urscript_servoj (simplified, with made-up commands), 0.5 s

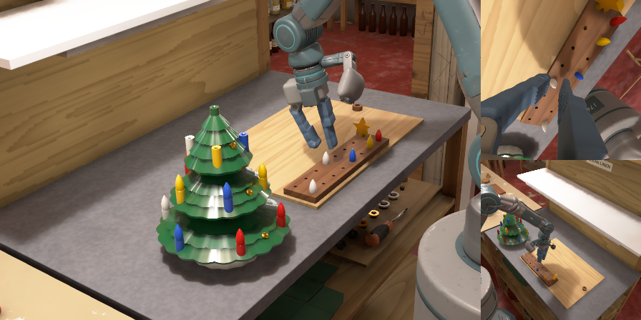R joints 0 27 109 -9 58 -114, 486 -33 70, -23 -13 -97, -84 -48 26, 20. Torso joints 163. Camera -447 891 690, 72 -53 -45, -61 -79 -6
servoj([0.0025, 0.4711, 1.8978, -0.1523, 1.0051, -1.9963])
rq_move(197)
set_torso([0.163])

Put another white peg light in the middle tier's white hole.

servoj([-0.0044, 0.4744, 1.8971, -0.1606, 1.0024, -1.9850])
rq_move(199)
